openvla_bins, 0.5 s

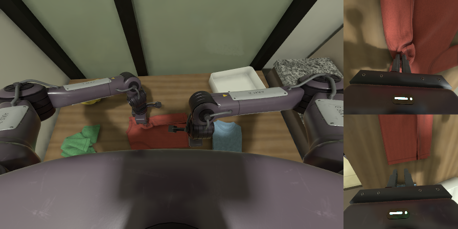R 87 90 628, -1 24 97, -3 -97 24, 18. L -147 38 761, 1 51 86, 3 86 -51, 5. Base. Head 0 64. Camera 725, 0 -43 -90

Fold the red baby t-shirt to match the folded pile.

128 128 128 128 128 128 42 129 129 130 125 129 128 46 128 128 128 128 128
